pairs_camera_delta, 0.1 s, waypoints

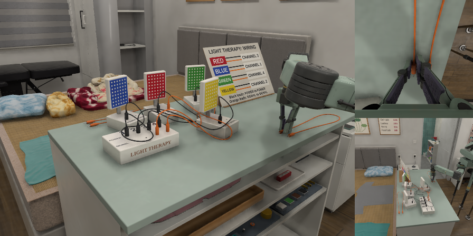R 408 35 1058, -5 94 33, 63 28 -72, 11. Base. Camera 1272, 1 -93 -36

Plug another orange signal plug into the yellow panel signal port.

position x=-3 y=-66 z=-23 rotation rx=+4.5 ry=-8.2 rz=-8.2 grip=-11 | base forward=+0 left=+0 turn_left=+0.0
